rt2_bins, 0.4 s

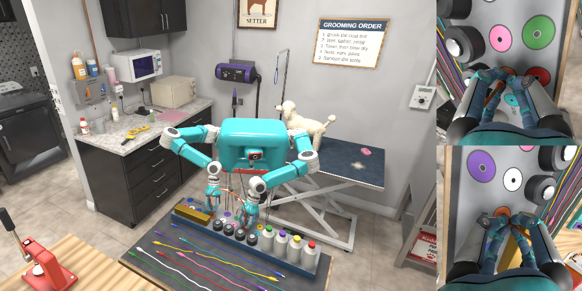R 484 -201 996, 43 -2 -90, 61 -74 30, 10, tips 0 -11 123, 12 0 124, 0 12 124, -11 0 124. L 550 -29 971, 30 -22 -93, -94 -24 -24, 4, tips 0 1 121, 11 0 121, 0 -17 122, -6 0 122. Base. Camera 1474 -58 1923, -87 -10 -48, -11 99 -1

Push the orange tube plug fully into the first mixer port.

0 128 128 128 128 128 128 255 128 132 128 129 128 128 128 130 128 128 128 128 128 128 128 128 128 128 255 128 128 128 128 128 128 128 128 128 128 128 128 128 128 128
